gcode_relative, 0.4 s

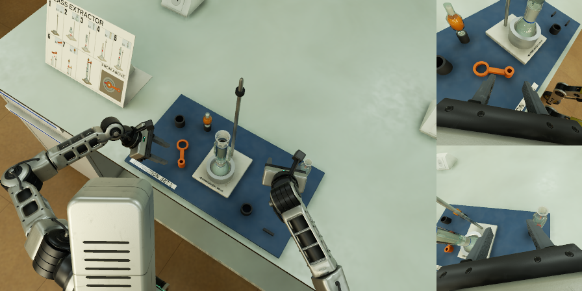R 583 -105 243, 70 25 -67, 34 -94 0, 67. L 480 267 95, 34 -60 -72, -87 -49 0, 54. Camera 81 -161 1193, 42 23 -88, 53 -85 3

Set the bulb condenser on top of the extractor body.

T1 G91 G1 X13.8 Y-62.4 Z-28.3 A0.3 B-1.2 C-5.1 S71.8
